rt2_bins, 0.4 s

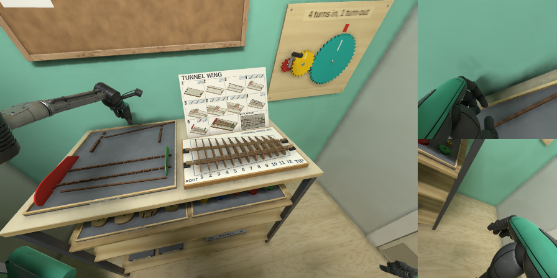R 301 -432 711, 0 0 -100, 100 0 0, 96, tips 15 -12 123, 21 106 124, 4 106 125, -13 107 122, -28 104 102. L 637 585 916, 4 4 -100, -75 -65 -5, 7, tips 17 -30 106, 18 -62 108, 6 -43 74, -10 -40 66, -21 -39 60. Base. Head 15 30. Camera 155 24 1280, 74 23 -63, 26 -96 -4

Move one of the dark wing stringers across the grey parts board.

0 128 128 128 128 128 128 0 128 128 128 128 128 128 128 128 128 128 128 128 128 128 128 128 128 96 128 128 128 236 128 128 128 128 127 128 128 127 128 128 128 128 128 128 128 128 128 128 128 128
